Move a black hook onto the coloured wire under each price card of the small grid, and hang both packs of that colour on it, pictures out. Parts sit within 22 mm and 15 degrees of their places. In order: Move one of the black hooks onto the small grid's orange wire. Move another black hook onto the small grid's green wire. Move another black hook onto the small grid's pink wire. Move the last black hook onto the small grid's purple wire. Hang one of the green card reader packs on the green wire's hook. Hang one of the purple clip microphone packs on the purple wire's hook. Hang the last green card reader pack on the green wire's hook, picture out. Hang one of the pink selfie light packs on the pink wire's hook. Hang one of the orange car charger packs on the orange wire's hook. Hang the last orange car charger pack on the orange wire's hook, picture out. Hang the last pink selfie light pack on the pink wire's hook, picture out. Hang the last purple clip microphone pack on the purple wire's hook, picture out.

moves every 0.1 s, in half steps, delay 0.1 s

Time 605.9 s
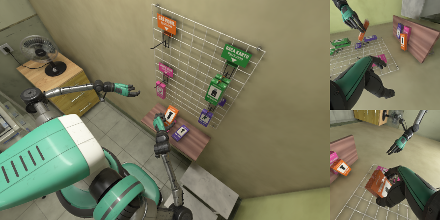C559 R505700362557540572422500563059t515507625i524581625m506581625r490542556l478541551e520723248 L449713426553549569421500561076t515499625i523408626m506408626r490460566l479461559e329677378

R449406540512498490500
R448406542514500488500
R448406542515500490500
R448406542515500490500e487458605
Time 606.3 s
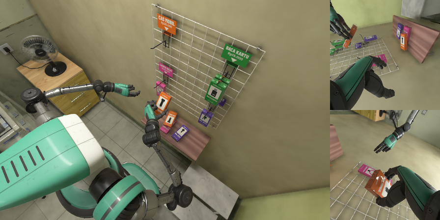C559 R495680371560529575422500562059t515507625i524581625m506581625r490542556l478541551e522719271 L449713426553549569421500561076t515499625i523408626m506408626r490460566l479461559e329677378

R449406540514498491500e481452600
R449406540514498488500
R449406540514500488500
R451406541515500490500e497410565
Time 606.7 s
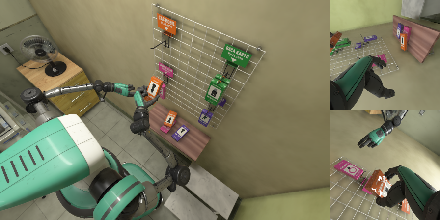C559 R485661380561517577422500562059t515507625i524581625m506581625r490542556l478541551e519709292 L449713426553549569421500561076t515499625i523408626m506408626r490460566l479461559e329677378

R453408541515500490500e512386543
R470414541515500490500e519384521
R493424543517498488500e510416510
R510444539515498490500e506458503
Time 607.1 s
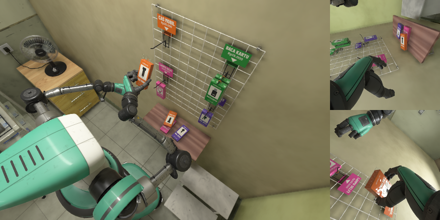C559 R476644387562506578422500563059t515507625i524581625m506581625r490542556l478541551e519688302 L449713426554549569421500561076t515499625i523408626m506408626r490460566l479461559e329677378

R517466529512498492500
R515482516508498494500t502512500r500501499
hold
R503498500501500499500
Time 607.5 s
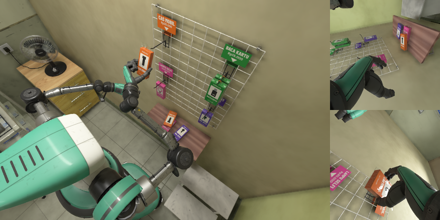C559 R477633395562494578422499562059t516507625i524581625m506581625r490542556l478541551e520683303 L449713426554549569421500561076t515499625i523408626m506408626r490460566l479461559e329677378

hold
hold
hold
hold
R505502507499498501500t499512499
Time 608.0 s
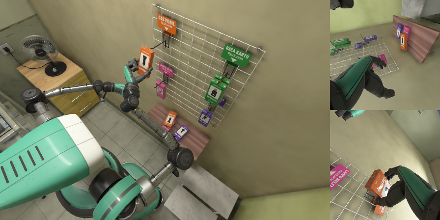C559 R478633395562493578422500562059t517507625i524581625m506581625r490543556l478541551e520683302 L449713426554549569421500561076t515499625i523408626m506408626r490460566l479461559e329677378

R508506512499496501500
R513510515
R513512515
R513512515501500499500
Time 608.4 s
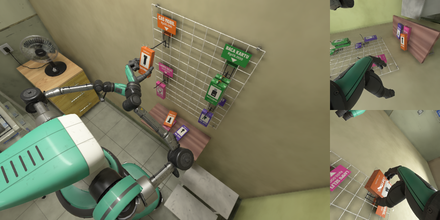C559 R479634397561494579420499561059t516507624i524581625m506581625r490543556l478541551e520684302 L449713426554549569421500561076t515499625i523408626m506408626r490460566l479461559e329677378

R510510515
R512512514
R512512514501498499500
R515512516507500495500
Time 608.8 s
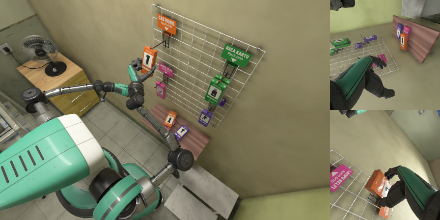C559 R481637400561493579420500561059t516507624i524581625m506581625r490543556l478541551e521686301 L449713426554549569421500561076t515499625i523408626m506408626r490460566l479461559e329677378

R515510519511500491500
R515510519514500488500
R516510521516500485500
R516510523518500487500
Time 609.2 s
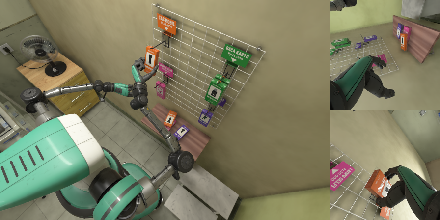C559 R484639404560485579420500561059t516507624i524581625m506581625r490543556l478541551e521689300 L449713426554549569421500561076t515499625i523408626m506408626r490460566l479461559e329677378

R519508526517500488500
R524506530515500490500
R527508533514500488500
R528508534512500490500
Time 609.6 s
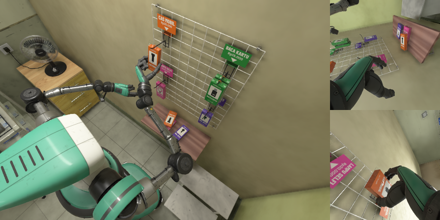C559 R488640409558471576421500561059t516507624i524581625m506581625r490543556l478541551e521694299 L449713426554549569421500561076t515499625i523408626m506408626r490460566l479461559e329677378

R527506533511500491500
R522504529510500493500
R516502521508498494500
R509502511
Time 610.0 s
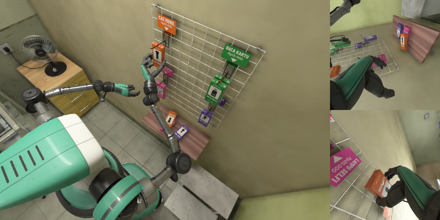C559 R494641416556462573421501561059t516507624i524581625m506581625r490543556l478541551e519697300 L449713426554549569421500561076t515499625i523408626m506408626r490460566l479461559e329677378

hold
R500500500
hold
hold
R500502500500502500500
